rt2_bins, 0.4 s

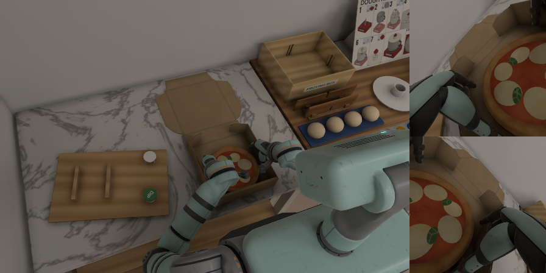R 399 -127 30, 0 3 -100, 100 0 0, 61, tips 13 -11 103, 13 89 104, 5 36 62. L 397 48 30, 0 -4 -100, -100 -1 0, 61, tips 13 11 103, 13 -89 104, 5 -36 62. Base. Camera -48 325 1009, 50 -26 -83, -35 -93 9

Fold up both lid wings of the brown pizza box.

0 128 128 142 128 128 128 62 128 128 128 128 128 128 128 128 128 128 128 142 128 128 128 61 128 128 128 128 128 128 128 128 128 128 128 128
